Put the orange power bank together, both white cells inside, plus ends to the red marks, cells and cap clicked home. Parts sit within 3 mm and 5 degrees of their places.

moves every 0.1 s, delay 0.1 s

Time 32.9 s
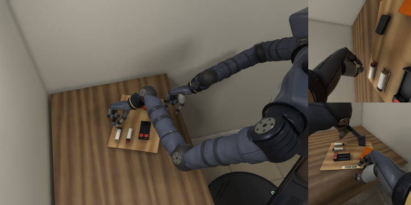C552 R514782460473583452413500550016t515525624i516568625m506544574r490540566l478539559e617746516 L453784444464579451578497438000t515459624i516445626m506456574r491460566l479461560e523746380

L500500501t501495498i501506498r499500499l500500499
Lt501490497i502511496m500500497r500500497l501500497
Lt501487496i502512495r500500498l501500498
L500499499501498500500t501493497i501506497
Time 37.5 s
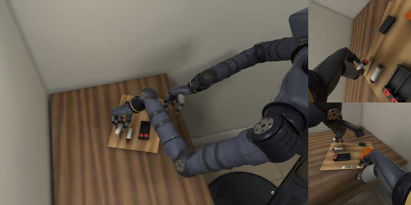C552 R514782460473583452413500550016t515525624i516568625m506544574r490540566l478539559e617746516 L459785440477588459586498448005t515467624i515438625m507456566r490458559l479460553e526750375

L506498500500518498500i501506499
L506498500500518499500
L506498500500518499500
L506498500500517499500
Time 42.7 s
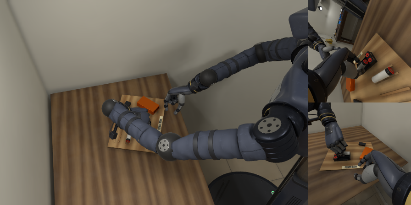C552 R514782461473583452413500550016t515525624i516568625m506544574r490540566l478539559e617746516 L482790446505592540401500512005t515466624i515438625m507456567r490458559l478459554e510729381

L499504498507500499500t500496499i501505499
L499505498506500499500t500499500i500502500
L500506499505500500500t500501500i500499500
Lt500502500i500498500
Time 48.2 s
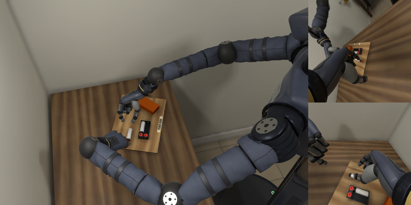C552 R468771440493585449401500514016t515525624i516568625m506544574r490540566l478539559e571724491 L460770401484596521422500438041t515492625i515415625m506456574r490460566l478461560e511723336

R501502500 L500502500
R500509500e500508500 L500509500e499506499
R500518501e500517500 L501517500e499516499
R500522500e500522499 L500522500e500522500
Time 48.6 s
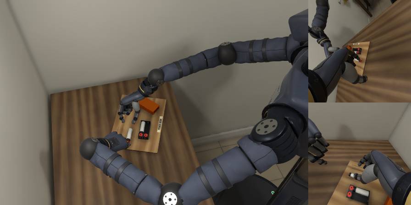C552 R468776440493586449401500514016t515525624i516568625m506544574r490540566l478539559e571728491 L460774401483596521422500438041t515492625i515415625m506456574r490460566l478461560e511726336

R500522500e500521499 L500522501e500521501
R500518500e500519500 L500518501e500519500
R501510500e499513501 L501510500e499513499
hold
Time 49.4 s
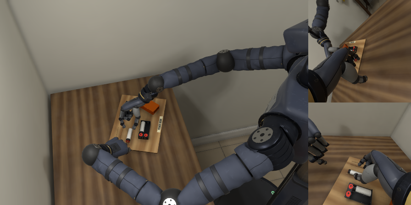C552 R468783440493585449401500514016t515525624i516568625m506544574r490540566l478539559e571736491 L460782401483596521422500438041t515492625i515415625m506456574r490460566l478461560e511734336

R500505499
R501510498501500500500e499499498
R501515497e498498497
R500518496e497499495
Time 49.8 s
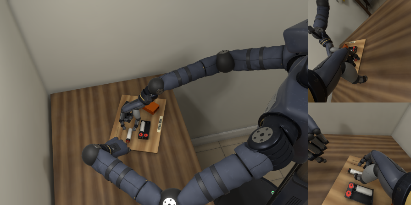C552 R468787439493586449401500514016t515525624i516568625m506544574r490540566l478539559e570736490 L460782401483596521422500438041t515492625i515415625m506456574r490460566l478461560e511734336

R500519496e497499494
R499515497t500505500i500496500e497501493
R500510498t500506500
R501507498t500506500i500495500
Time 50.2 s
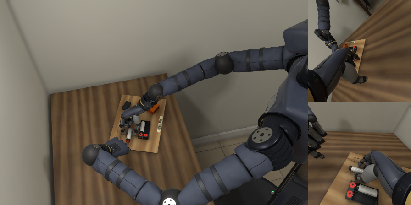C552 R468794438493586449401500514011t515529625i516565625m506543574r490540566l478539559e569736488 L460782401484596521422500438041t515492625i515415625m506456574r490460566l478461560e511734336

Rt500505500i500495500
Rt500505500i500495500
Rt500505500i499500500
Rt500502499i500496499
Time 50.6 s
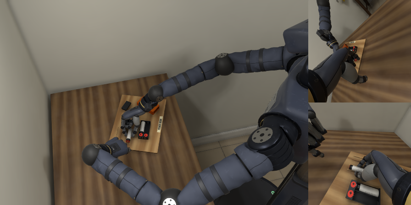C552 R468795438493586449401500514005t515533625i515563626m506544574r490540566l478539559e569737487 L460782401483596521422500438041t515492625i515415625m506456574r490460566l478461560e511734336

Rt500506498i501492498m500500498r500500499l501500499
Rt501510496i502487496m500500497r500500497l501500497
Rt501511496m500500497
R500496500t501512496i502487496m500500497r500500497l501500497
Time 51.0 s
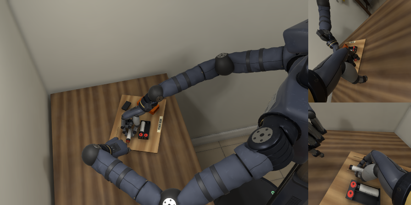C552 R468795438493586449401500514004t515534624i515561625m506544572r490540564l479539557e569737487 L460782401483596521422500438041t515492625i515415625m506456574r490460566l478461560e511734336

R501490500m500500497r500500497l501500497
R504483502501500501500m500500497
R508479504502499503500i502488496m500500497r500500497l500500498
R518480507504498506500m500500497r500501497l500500498
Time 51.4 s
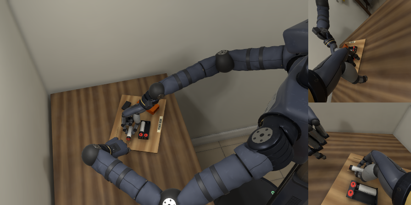C552 R470788438491587451401498514004t515534624i515561625m507544568r490540560l479539554e570734493 L460782401484596521422500438041t515492625i515415625m506456574r490460566l478461560e511734336

R529485511506498508500
R536493514507498510500m500500497r500501498l500501498
R537501514507497511500
R530505510506497509500
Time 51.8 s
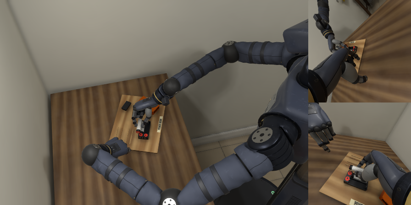C552 R483785445479589459402481510004t515534624i515561625m507544565r490541558l479540552e583738509 L460782401484596521422500438041t515492625i515415625m506456574r490460566l478461560e511734336

R519505506504498506500m500501498r500501499l500501499e519509513
R509503503
hold
R500501500r499501499l500501500
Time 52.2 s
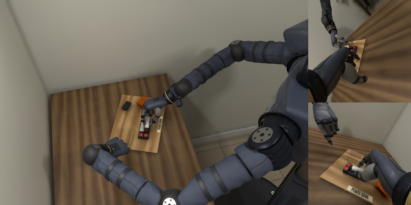C552 R488786447475589462403476507004t515534624i515561625m507545563r490542557l478541551e588741512 L460782401484596521422500438041t515492625i515415625m506456574r490460566l478461560e511734336

hold
R500500500
R499502500501501500500
R499505500
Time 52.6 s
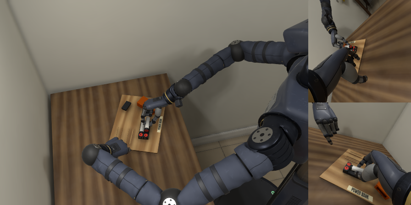C552 R488787447475589463403476507004t515534624i515561625m507545563r490542556l478542551e587741512 L460782401483596521422500438041t515492625i515415625m506456574r490460566l478461560e511734336

R500507500
R500507499500501500500
R500505497
R500502496
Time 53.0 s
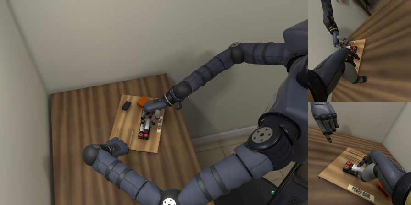C552 R488790446474589463403476508004t515534624i515561625m507545563r490542556l478542551e588743510 L460782401483596521422500438041t515492625i515415625m506456574r490460566l478461560e511734336

R500501497499500500500
R500502499497500500500
R500504501494500501500
R500505503492500501500t500509498i501491498
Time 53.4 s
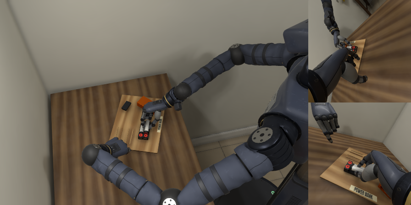C552 R488791445474588459403476510004t515534624i515561625m507545563r490542556l478542551e588744510 L460782401483596521422500438041t515492625i515415625m506456574r490460566l478461560e511734336

R501504502494500501500t500503499i500497499
R501502501496500501500t500499500i500501500
Rt500498500i500502500
R500500501t501497500i500503500
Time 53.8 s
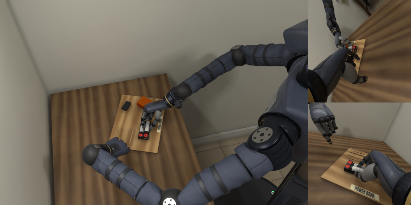C552 R488792446473584453404476511007t515532624i515562626m507545563r490542556l478542551e590746510 L460782401483596521422500438041t515492625i515415625m506456574r490460566l478461560e511734336

Ri500503500
Rt500498500
R500500500
Ri500502500
R500499500i499502500
R500496499501500500500
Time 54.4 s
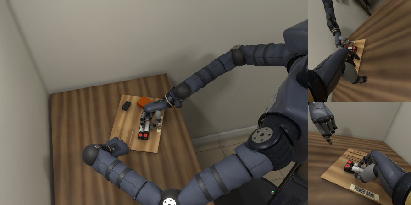C552 R488792446473584453404476511011t515529624i516565625m507545563r490542556l478542551e590746510 L460782401483596521422500438041t515492625i515415625m506456574r490460566l478461560e511734336

R500493499502500500500t500504500i500496500m499499511r500498510l501497509
R500492500503500499500t500505500i501495500
R500492500504500499500t500505500i501494500
R500495499t500504500i501494500m500500503
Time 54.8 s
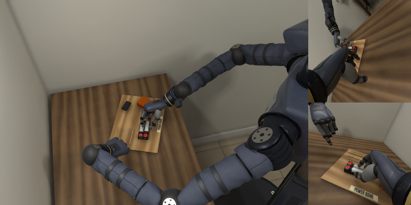C552 R488789446474586456403476510005t515533624i516562626m506544573r490540565l479539559e589744511 L460782401483596521422500438041t515492625i515415625m506456574r490460566l478461560e511734336

Rt499504500i500494500
Rt499504500i500494500
Rt500504500i501494500
Rt501505500i501494500
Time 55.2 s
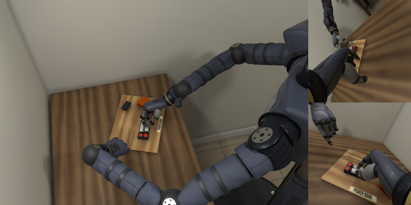C552 R488788446474587458403476510000t515538624i516555626m506543574r490540566l479539560e589744511 L460782401483596521422500438041t515492625i515415625m506456574r490460566l478461560e511734336

Rt500505500
R501501500t501504499i501494498l500500499
R501503500t501506498i501494498m500500497r500500497l501500498
R500505501t500505498i500496499l501500497
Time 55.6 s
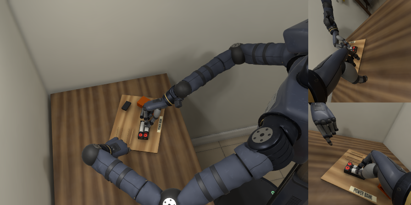C552 R488789445474587458403476510000t515539625i517550625m506543574r490540566l478539559e589744511 L460782401483596521422500438041t515492625i515415625m506456574r490460566l478461560e511734336

R500506500t500504499i500501500m500500498r500500498l500501499
R500507500i500501500m500500501r500500501
R500509500t501511497i502490496m500500501r500500501
R500509500m500500499r500500499l501500499
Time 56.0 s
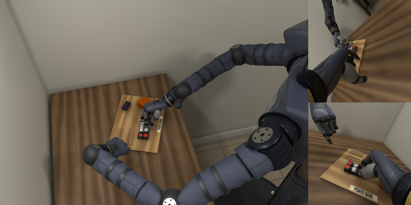C552 R488791446474587457404476510000t515539625i517550625m506543572r490540564l478540558e589745510 L460782401483596521422500438041t515492625i515415625m506456574r490460566l478461560e511734336

R500508500
hold
R501506500m500500499
hold
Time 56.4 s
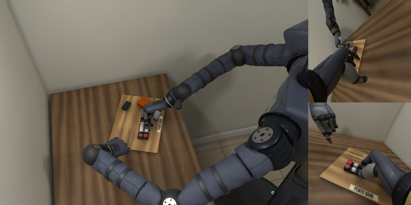C552 R488792446473586457404475510000t515539625i518549625m506544570r490540563l479539557e589746510 L460782401483596521422500438041t515492625i515415625m506456574r490460566l478461560e511734336

hold
R501503500
R501499500
R500492500500500499500e496491504
R499485501499500497500t500510497i500496499m500500501
R497483503498500494500t500505498i499500500m500500502r500500502l500500502
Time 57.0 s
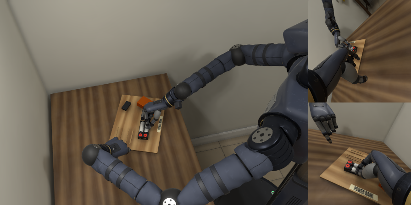C552 R488789446475587457403477510000t515538625i518548624m506544570r490540563l479539557e588742511 L460782401484596521422500438041t515492625i515415625m506456574r490460566l478461560e511734336

R495487505497499491500t501498499i499506501m500500503
R494491506496499489500t501490499i498513500r500500502
R494494506496500488500t500482500i498520501m500500502l500500501
R495496505497500490500t500476500i498526500r500500501
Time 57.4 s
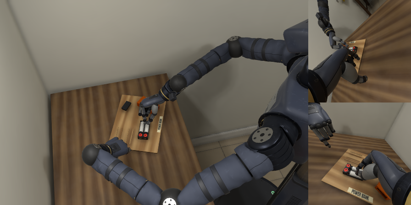C552 R486785448487587453401491510001t515533624i516556626m506543573r490540565l479539559e582732512 L460782401483596521422500438041t515492625i515415625m506456574r490460566l478461560e511734336

R497497503498500494500t500479500i499523500
R499499501498500497500t500489499
hold
hold
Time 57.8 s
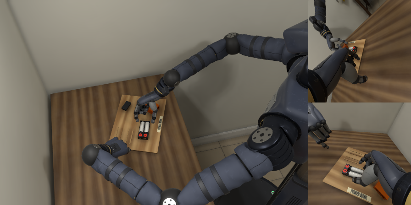C552 R485784449495586450401500511037t515511624i515582626m506543574r490540566l479539559e580730512 L460782401483596521422500438041t515492625i515415625m506456574r490460566l478461560e511734336

hold
R500504499
R500510498
R499516497501499500500
